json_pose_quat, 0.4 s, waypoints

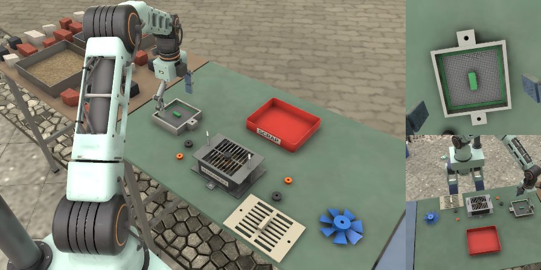R 537 333 75, 0 0 -100, 99 13 0, 137. Base. Camera -88 -404 812, 52 52 -68, 67 -74 -6
{"arm": {"position": [0.537, 0.333, 0.075], "rotation": [0.000, 0.661, 0.750, 0.001], "gripper": 0.137}, "base": [0.000, 0.000, 0.000]}

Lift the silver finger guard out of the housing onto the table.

{"arm": {"position": [0.518, 0.258, 0.135], "rotation": [0.000, 0.513, 0.858, -0.002], "gripper": 0.075}}
